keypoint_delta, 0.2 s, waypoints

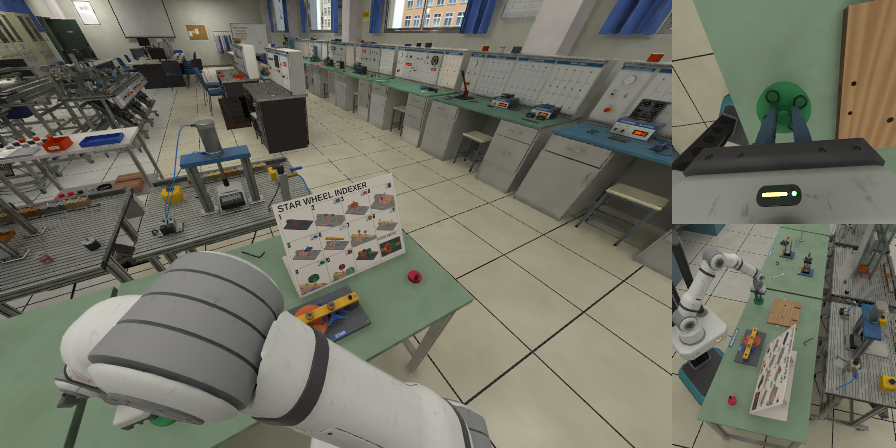R -384 631 126, -1 100 0, -37 0 93, 20. Base. Camera 715, 0 65 76, 100 0 0

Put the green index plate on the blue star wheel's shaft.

R547489530495500520505500480 B500500500
